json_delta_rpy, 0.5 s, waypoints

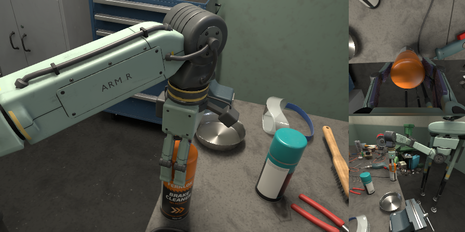R 551 -358 149, 0 0 -100, -74 -67 0, 72. Camera 340 -662 522, 43 68 -59, 87 -49 7

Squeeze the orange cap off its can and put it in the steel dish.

{"arm": {"position": {"x": -0.5, "y": 0.2, "z": -8.3}, "grip": 0.51}}
